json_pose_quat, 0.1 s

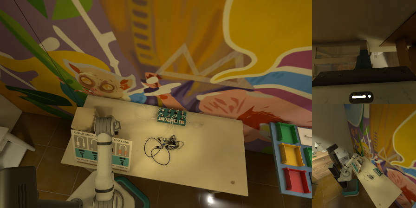R 330 456 789, -47 60 -65, -79 -62 0, 0. Base. Camera 173 -166 2194, 41 26 -87, 62 -78 6
{"arm": {"position": [0.330, 0.456, 0.789], "rotation": [0.184, -0.816, 0.398, 0.377], "gripper": 0.000}, "base": [0.000, 0.000, 0.000]}

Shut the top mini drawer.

{"arm": {"position": [0.326, 0.459, 0.788], "rotation": [0.184, -0.816, 0.397, 0.378]}}
